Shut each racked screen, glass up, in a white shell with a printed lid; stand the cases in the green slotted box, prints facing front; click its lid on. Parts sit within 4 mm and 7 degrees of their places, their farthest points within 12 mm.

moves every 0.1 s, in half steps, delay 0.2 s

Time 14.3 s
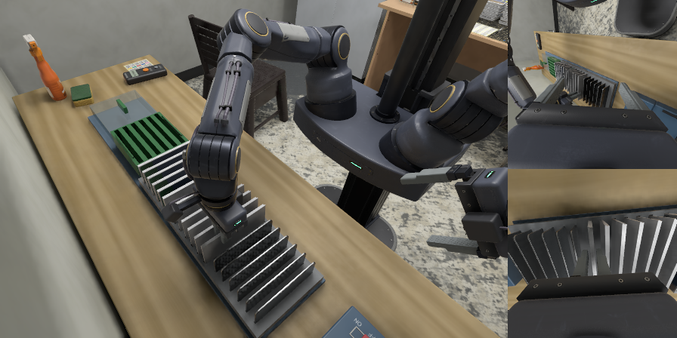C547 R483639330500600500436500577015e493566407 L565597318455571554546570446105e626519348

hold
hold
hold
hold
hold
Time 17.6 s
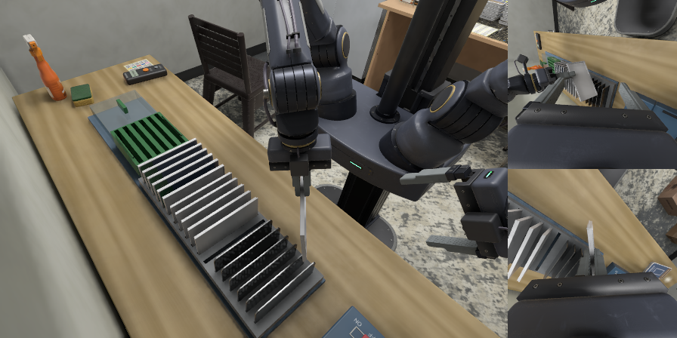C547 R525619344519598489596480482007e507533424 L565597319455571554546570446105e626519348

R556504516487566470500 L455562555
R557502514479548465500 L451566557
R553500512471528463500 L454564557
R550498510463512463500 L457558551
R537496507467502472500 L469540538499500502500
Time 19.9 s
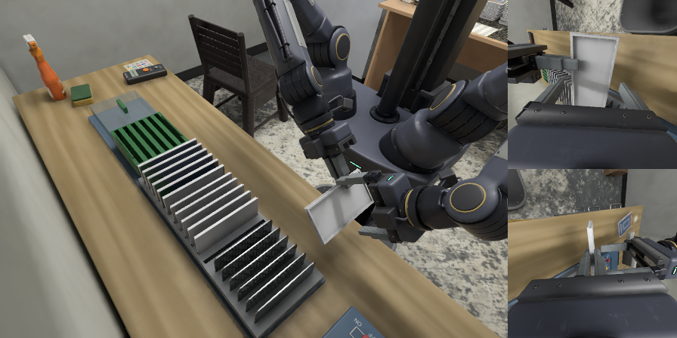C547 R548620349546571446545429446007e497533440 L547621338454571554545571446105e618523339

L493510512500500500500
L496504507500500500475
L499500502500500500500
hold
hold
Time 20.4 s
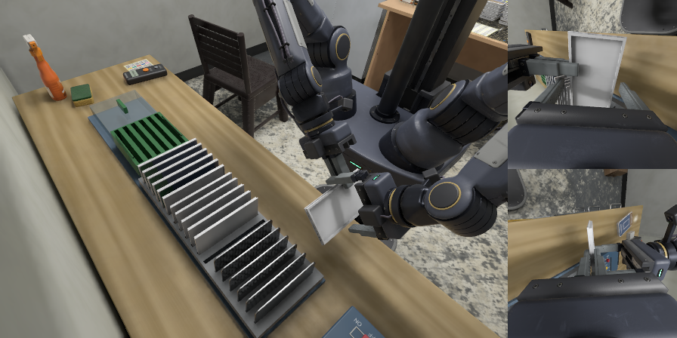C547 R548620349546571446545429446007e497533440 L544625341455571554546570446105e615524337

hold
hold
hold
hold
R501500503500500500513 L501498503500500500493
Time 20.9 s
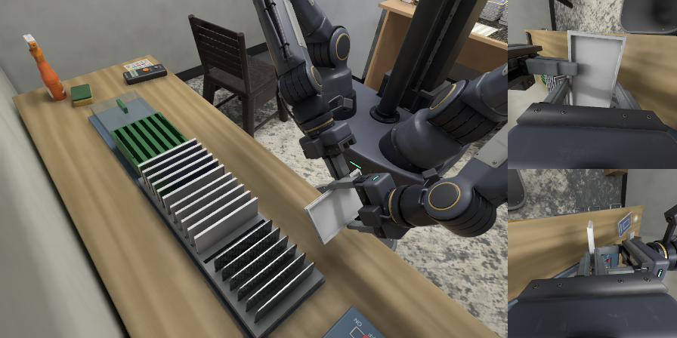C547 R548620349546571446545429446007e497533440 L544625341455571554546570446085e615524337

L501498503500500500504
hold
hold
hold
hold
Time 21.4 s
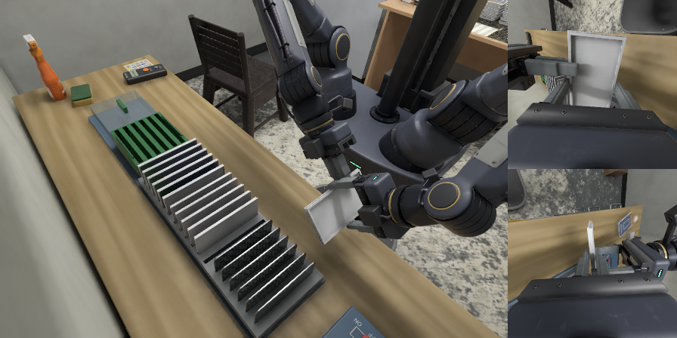C547 R548620349546571446545429446019e497533440 L544625341455571554546570446085e615524337

R501496503 L502500501
R495490509 L507508495498500499500
R489482512501500503493 L514520487495500497500
R473482499508500507500 L524534474485500489500
R463486479517500514500e533480482 L533544466476500482500
R460502457525500521500 L536548461472500477500
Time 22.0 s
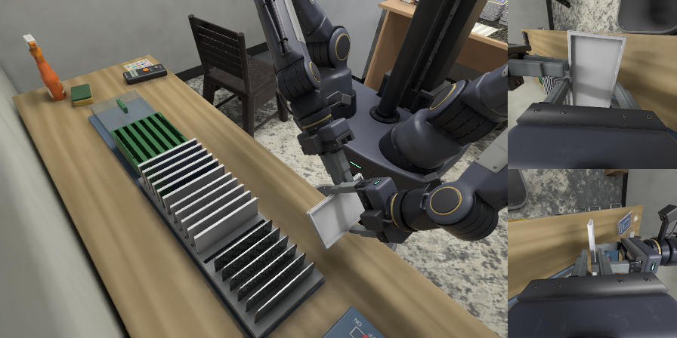C547 R546618351545572446546430445020e498532442 L546628339456573552547568444085e615525337

R461516439527502525500 L539548460470500476500
R464524426529502526500 L540548458468500475500
R464524426529500526500 L540548458468500475500
R463524428531500527500 L539548460469500473500
R464524429529500526500 L539546460471500474500
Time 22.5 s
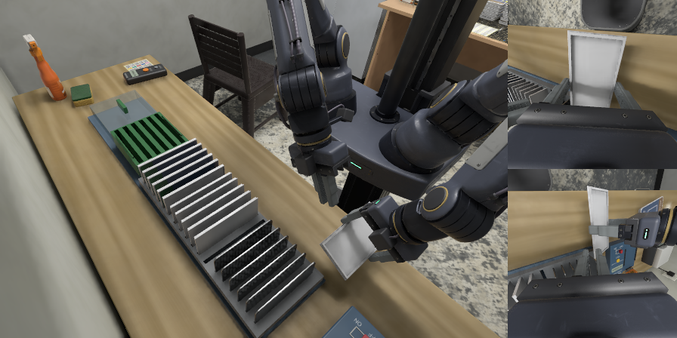C547 R536620336529589465557454432013e508530428 L556640329474591531559541430085e611524338

R465522427529500526500 L539544460468502475500
R464524429527500525500 L538542462470502476500
R465530436527502522500 L529532468477500480500
R470536444523502520500 L522524478483500486500
R481534464515500513500 L510512490489500491500
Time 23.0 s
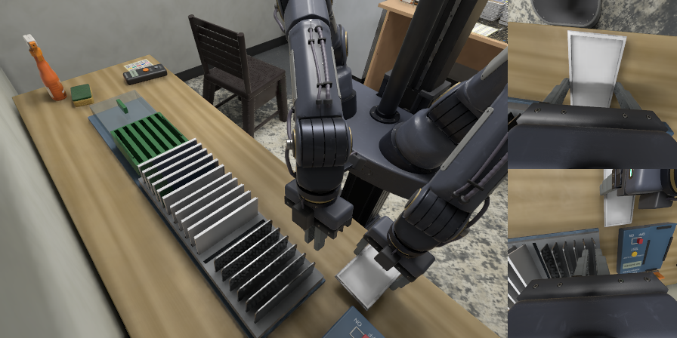C547 R527627317508599490564487424013e521543401 L566652318495600506564508423085e599525339

R493528484505500507500 L504502500
R497514498
hold
hold
hold
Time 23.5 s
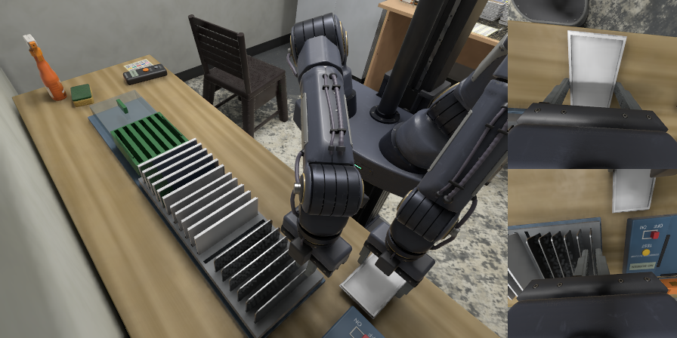C547 R524634310500600500564500423013e528560388 L568655316500600500564500423085e593526341

hold
R498498503
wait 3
R499508502 L501508503
R498518503 L501518503
R498526503 L501518503
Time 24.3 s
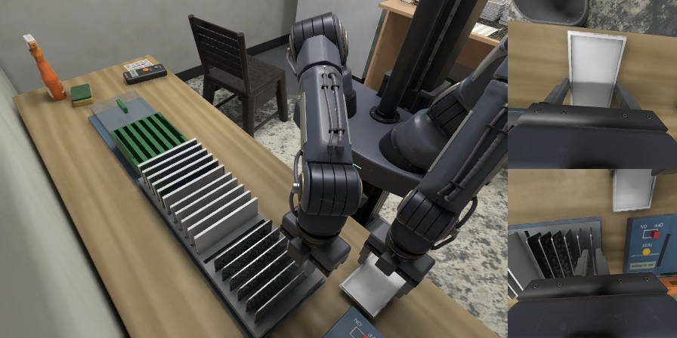C547 R523634310500600500564500423013e528560388 L568655315500600500564500423085e593526341

R501524503 L501512503
R502522504 L499508502
R501516503 L499508502
R501512503 L501506503
R501508503 L501504503
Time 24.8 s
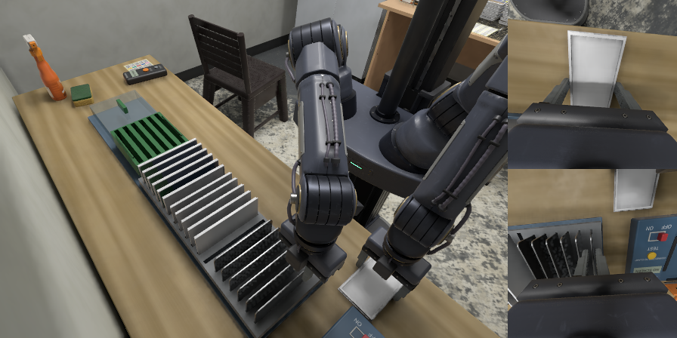C547 R523640311500600500564500423013e528562387 L568659315500600500564500423085e590528338

hold
hold
hold
R499496502500498500500
R499496502500498500487 L501504503500500500510
R501498503 L501504503500500500507
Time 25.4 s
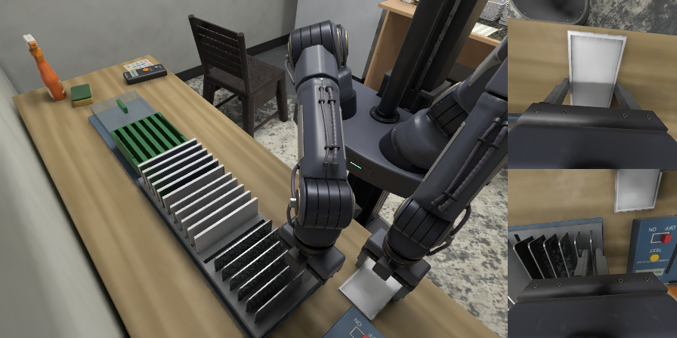C547 R523642311500600500564500423013e528563387 L568659315500600500564500423085e590529338

hold
L504504500
hold
hold
hold
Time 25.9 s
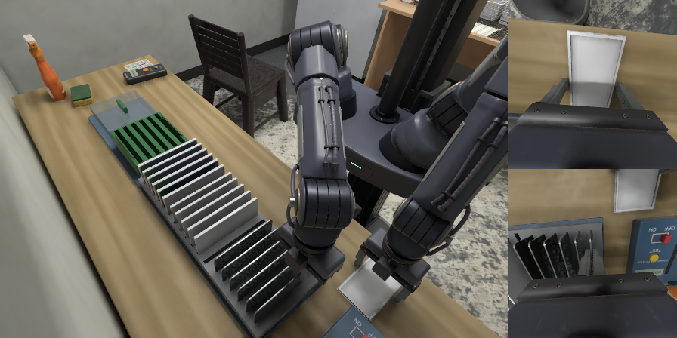C547 R523642311500600500564500423003e528563387 L567659316500600500564500423092e590529338

hold
R501496503 L503502502
R501486503 L503494502
R501470503 L502480504500500500497
R501442503 L495456509504500505500
R501418505 L489438515510500510500
R506406513496502495500 L484434521519500515500
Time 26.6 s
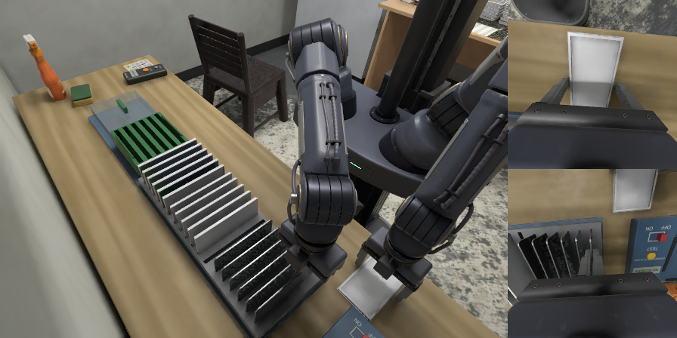C547 R523638310500600500564500423003e528562387 L568657316500600501564501423092e591528339

R515410522491502492500 L478438527523500520500
R526442540485500487500 L474444529525500521500
R536478555478498483500 L476448530525500521500
R544500564473500478500e447426589 L477448528525500521500
R548502569473500475500e448440592 L474444529525500521500
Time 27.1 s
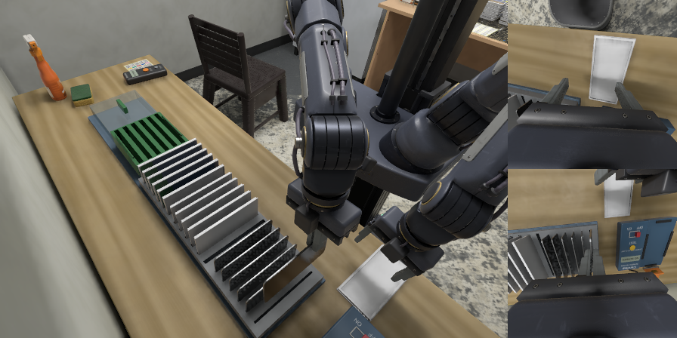C547 R527619316507599492564489424003e526547396 L563641321484597518562524425089e608522341

R551502573471500474500 L473440531527500522500
R550502574471500474500 L473440531527500522500
R549502572471500474500 L476442530527500522500
R549502572471500474500 L476442530528500523500
R549502572471500474500 L471454534527500522500
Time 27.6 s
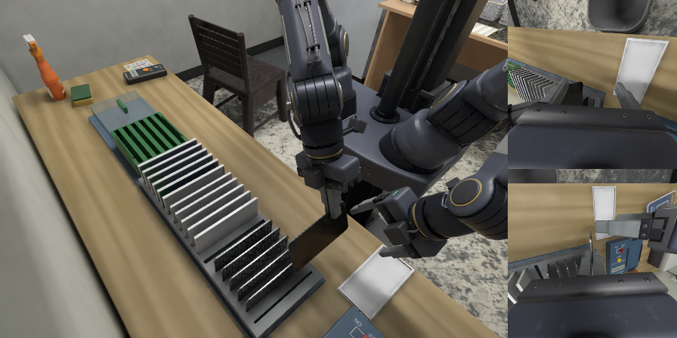C547 R539620333527590467558457431003e514531420 L556627328467586539555552434089e617521343

R547500568472498477500 L466474540522500517500
R536500557479498481500 L469494538515500511500
R525500542485500487500 L480506528506500506500
R515498522491500492500 L491510516
hold
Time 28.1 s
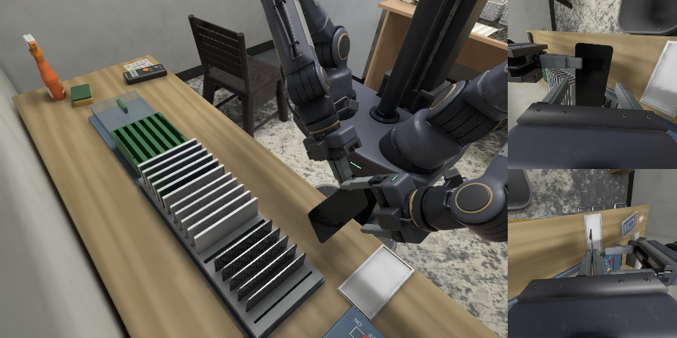C547 R550621349544573448547432444003e501531438 L548619337455571554546570446089e618522341

hold
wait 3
R501500503
R502500501
hold
R502500501
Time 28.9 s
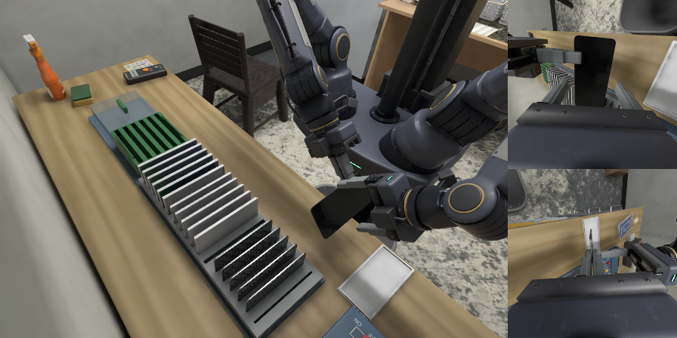C547 R551621351545571446545429446003e498532440 L548621338454571554545571446089e617523340

hold
hold
R501498503 L497506510
L495514518
L493516521
L491514516
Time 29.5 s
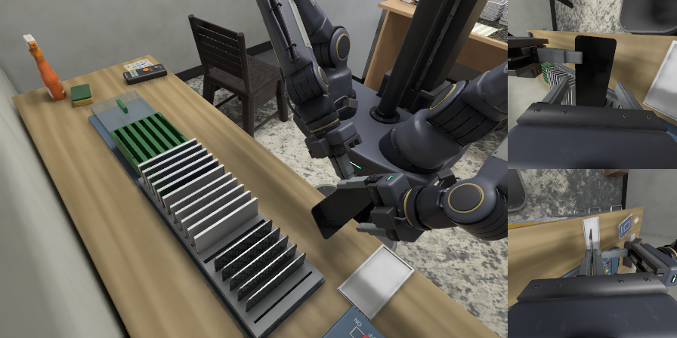C547 R552621351545571446545429446003e498532440 L548621338454571554545571446089e617523340

L494510510
L497506505501500498478
hold
L501498503500500500500
L501498503
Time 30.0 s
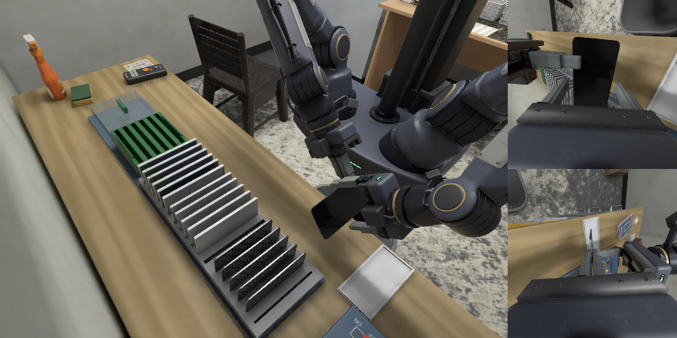C547 R552621351545571446545429446003e498532440 L546625341455571554545571446089e615524339

hold
hold
hold
hold
L501498503500500500494
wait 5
R501500503500500500513
hold
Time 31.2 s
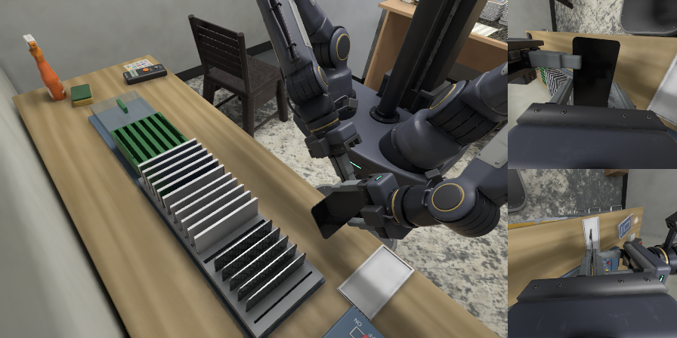C547 R551621351545571446545429446003e498532440 L546625341455571554545571446072e615524339

hold
hold
R502498501
hold
R497494505 L504504498
R491486511 L510514490497500498500
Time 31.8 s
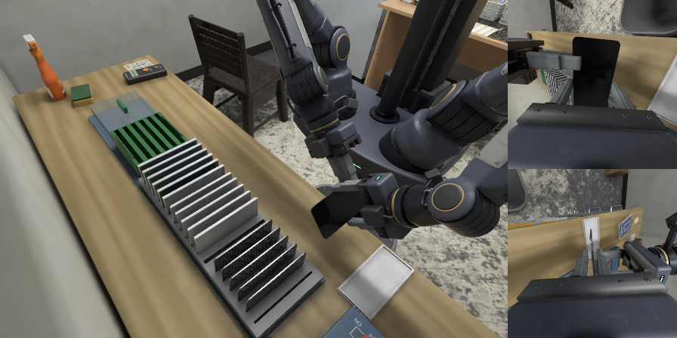C547 R552621351545571446545429446016e498532440 L546624341455571554545571446072e615524339

R477478524502500501500 L518526480491500492500
R456474537505500503500 L527538469481500485500
R431480544509500508500 L531544462472500480500
R411496544514500512500 L534546460470500476500
R399508544517500514500 L535548458468500475500
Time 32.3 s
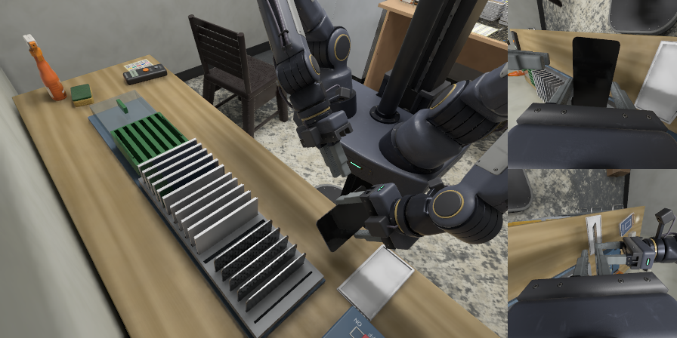C547 R545616356544573447546431444016e498530447 L550631336460578548550562440072e614524338

R397512543517500514500e499498530 L534548457470500476500
R397512543519500515500e498498524 L535544458470500476500
R396512545519500515500 L535544458469500473500
R396510545519500515500 L535544458469500473500
R397510543519500515500 L534542457468500475500
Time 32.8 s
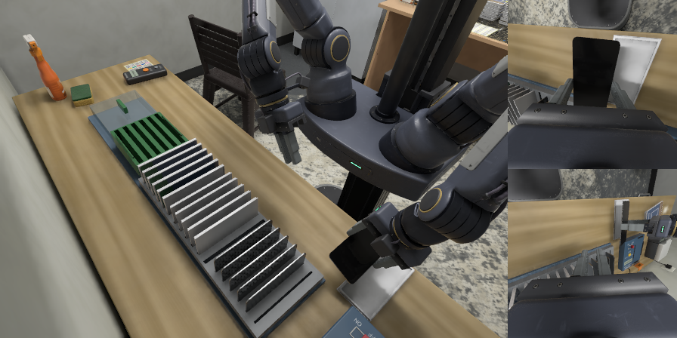C547 R519619367534585459554447435016e499528457 L559644325480595524561532427072e608524339

R397510543518500517500 L532536461472500480500
R396512545518500517500 L526528471478500483500
R397510543519500515500 L517518482486500488500
R397510543519500515500
R400510542519500515500
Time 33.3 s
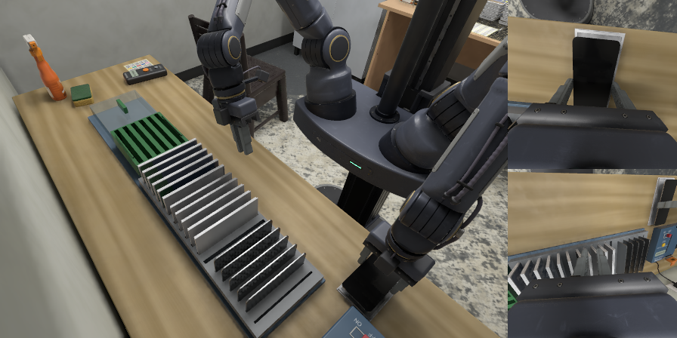C547 R491622378522594474560466428016e499528460 L566653315499600501564502423072e595525341

R399508544518500517500
R397508543518500517500
R396508545519500515500
R404514540517500514500
R416522535515500513500e472528484
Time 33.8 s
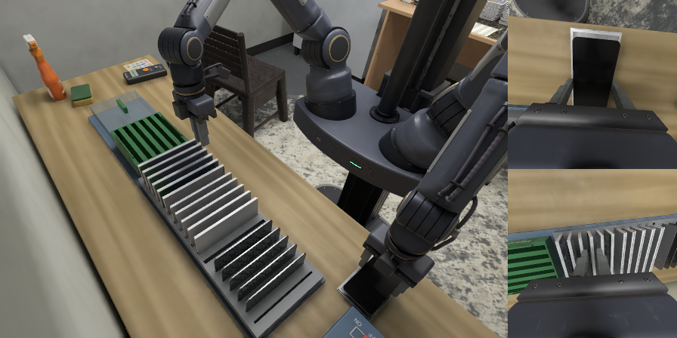C547 R464624389508599490563487424016e495532457 L566654315500600500564500423072e592526341

R439528527510500510500
R468528516506500506500
R490520506
R500508500
hold
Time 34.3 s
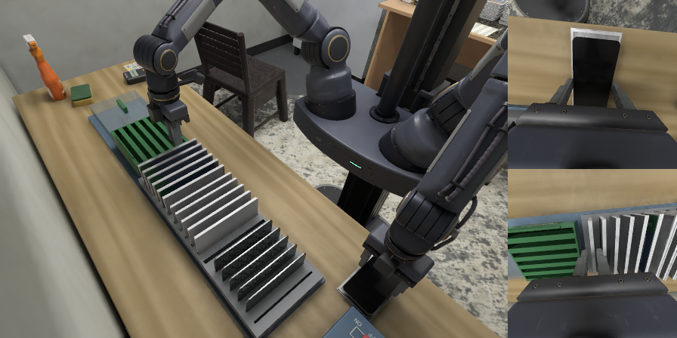C547 R448630396501600500564499423016e489537453 L566654315500600500564500423072e592526341

hold
hold
hold
R503498499
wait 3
R502508501 L506504506
R502520501 L508510509
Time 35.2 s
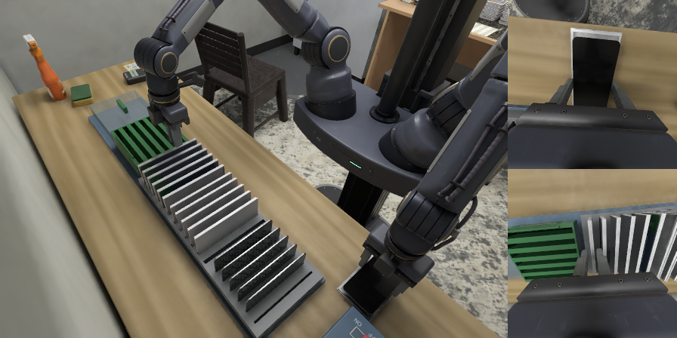C547 R448631395500600500564500423016e489538453 L566654315500600500564500423072e592526341

R502528501 L507512508
R502528501 L502510504
R502524504 L502508501
R501518503 L500508500
R502512501
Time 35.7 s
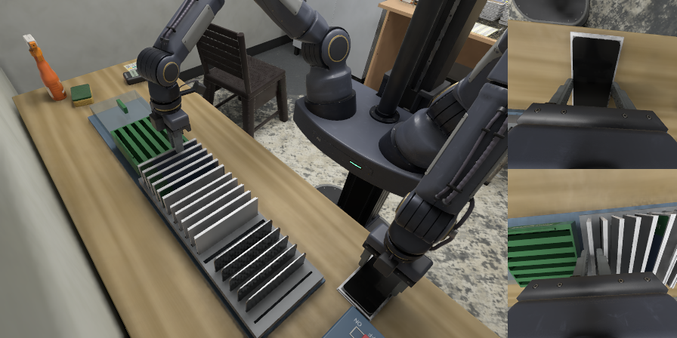C547 R448637395500600500564500423016e488540452 L567657316500600500564500423072e591527340

R502508501 L502502501
hold
hold
hold
hold
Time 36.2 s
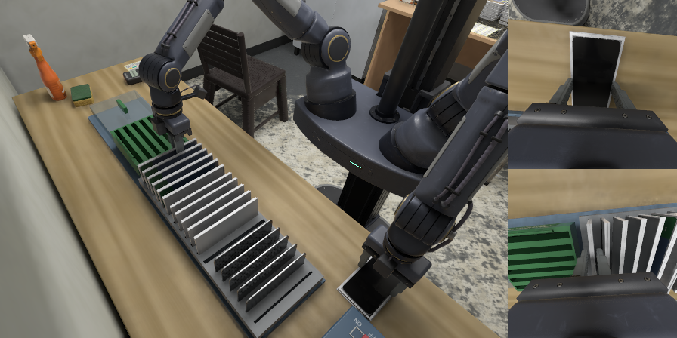C547 R448639395500600500564500423016e487541451 L567658316500600500564500423072e590528339

R500498500500500500484 L500498500500500500510
L500498500500500500507
R502498501
L502500501
hold
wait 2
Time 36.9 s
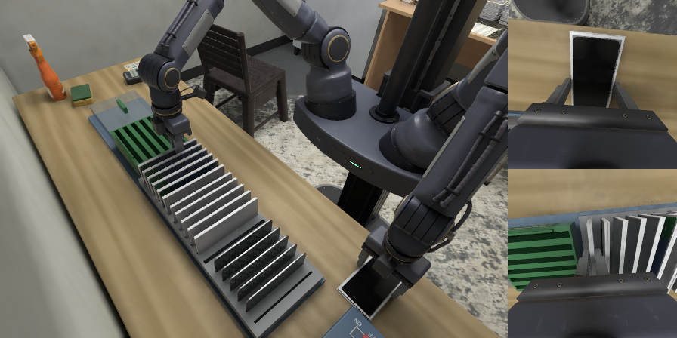C547 R448639395501600500564500423007e487541451 L567658316500600500564500423079e590528339

hold
R502496501 L502498501
R502486501 L502494501
R502470501 L502488501
R502442501 L501476503
R502418501 L500466504501500503524
R505398499 L495456509506500506500e533480519
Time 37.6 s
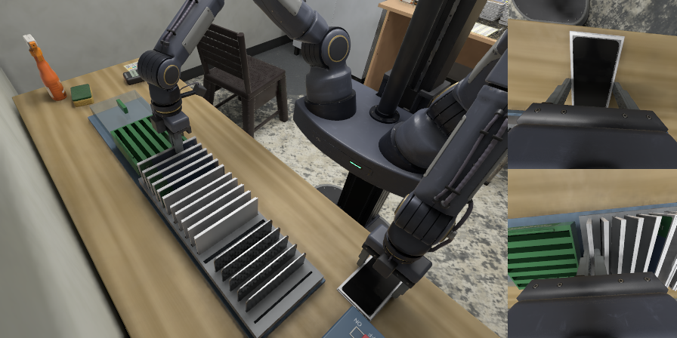C547 R448637395501600500564499423007e487540452 L567657316500600500564500423079e591527340

R516398496498500499500 L491452511511500509500
R549430479492500493500 L487456515515500513500
R582464461485500489500 L485460519517500514500
R602494454483500486500 L485462519519500515500
R608504451481500485500 L484462521519500515500
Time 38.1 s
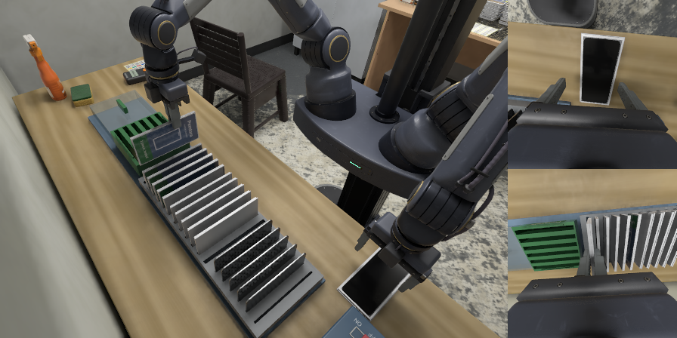C547 R452615393502600497564497423007e495532456 L565646318494600507564509423103e601522344

R608508451482500483500 L484462521519500515500
R607508450481500485500e505496507 L484462521519500515500
R606506452481500485500 L484462521519500515500
R606506455481500485500 L484462521519500515500
R607506453481500485500 L484462521518500517500
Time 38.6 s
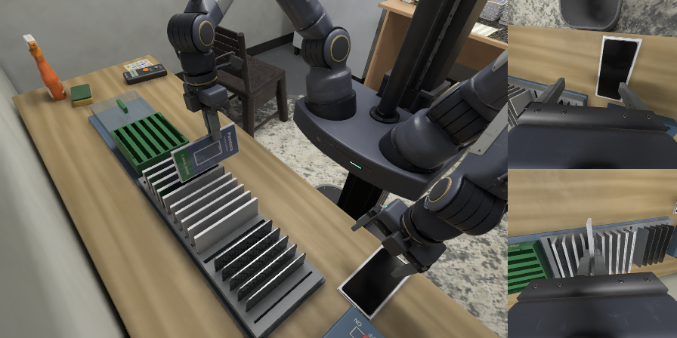C547 R479615381515597482562477425007e499528458 L561636323481595523561530427103e610521344

R606506452481500485500 L484462521518500517500
R608506451481500485500 L484462521519500515500
R605506454481500485500 L485462519519500515500
R607506453479500484500 L484460521521500516500
R605504454479500484500 L483460522519500515500
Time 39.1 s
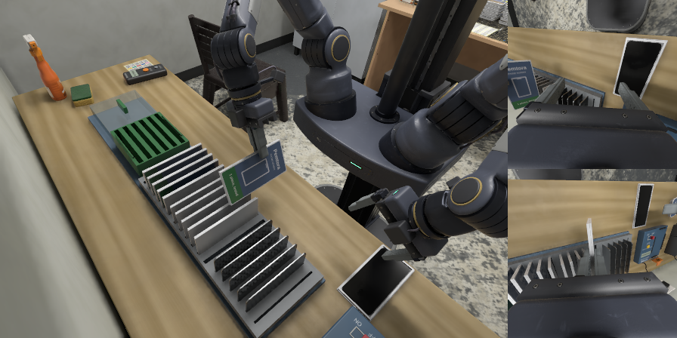C547 R506617368527590467558457431007e500528456 L556627328468587538555550433103e615520344

R606504452481500485500 L481468526519500515500
R605504454481500485500 L479476529517500514500
R598504457483500486500 L479494529513500510500
R583502464485500487500 L481508526506500506500
R561502473487500490500 L486512520503500502500
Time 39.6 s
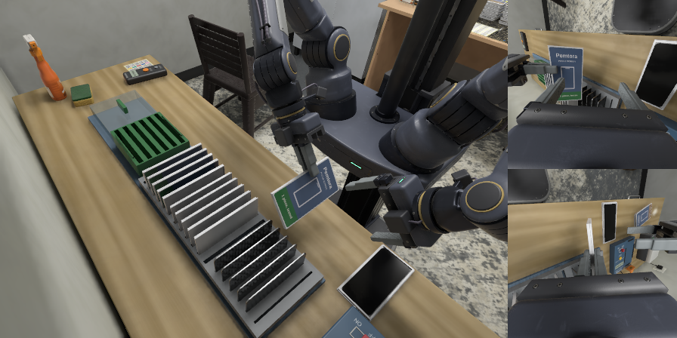C547 R534619355539579452550438439007e499530448 L551618334457574552547568443103e617521344

R542502483492500493500 L493508512502500501500
R522500494
R509498500498500499500
hold
R499498502
